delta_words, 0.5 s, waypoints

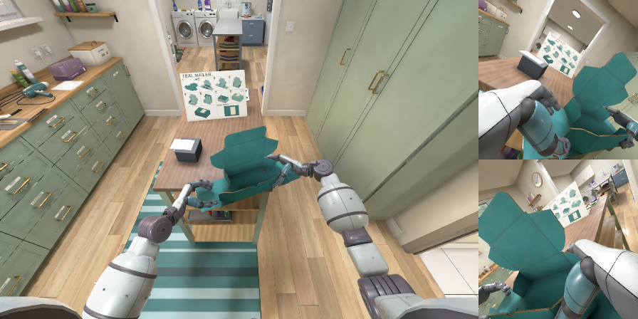R 131 655 526, -88 39 -27, -29 1 96, 119, tips 14 -21 144, 30 140 146, 6 142 145. L -123 653 403, 85 43 31, 34 1 -94, 66, tips 21 -15 153, 30 -102 155, 6 -101 154. Base. Head 0 47. Camera 1546, 0 73 68, 100 0 0

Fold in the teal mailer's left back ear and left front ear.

R right 0 tipaway 0t499502500i500497502m500500500 L right 8 down 1 near 8 ccw 1 close 15t500493500i500510500m500509500 B500500500
